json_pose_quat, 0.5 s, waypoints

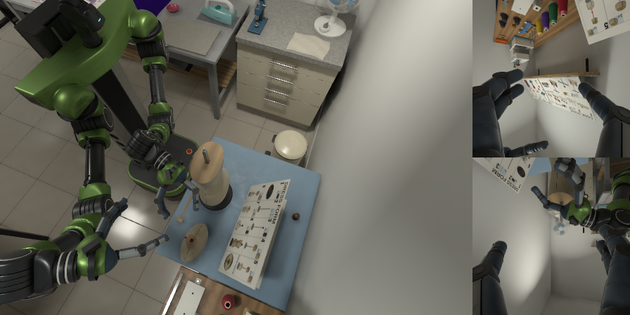R 554 -486 1328, 23 85 -47, -97 22 -9, 126, tips 0 -73 146, 12 72 147, -12 71 147. L 585 -405 1184, 55 -71 -44, 82 56 11, 76, tips 0 47 145, 12 -46 147, -12 -46 147. Base. Camera 804 -492 1921, -16 39 -91, 92 39 1
{"right": {"position": [0.554, -0.486, 1.328], "rotation": [0.424, -0.554, 0.655, 0.291], "gripper": 0.126, "thumb": [0.000, -0.073, 0.146], "index": [0.012, 0.072, 0.147], "middle": [-0.012, 0.071, 0.147]}, "left": {"position": [0.585, -0.405, 1.184], "rotation": [0.488, 0.421, 0.738, -0.202], "gripper": 0.076, "thumb": [0.000, 0.047, 0.145], "index": [0.012, -0.046, 0.147], "middle": [-0.012, -0.046, 0.147]}, "base": [0.000, 0.000, 0.000]}

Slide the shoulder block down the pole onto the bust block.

{"right": {"index": [0.012, 0.073, 0.147], "middle": [-0.012, 0.072, 0.147]}, "left": {"position": [0.578, -0.439, 0.973], "rotation": [0.461, 0.378, 0.777, -0.203], "gripper": 0.077, "thumb": [0.000, 0.048, 0.145]}, "base": [0.000, 0.000, -0.001]}
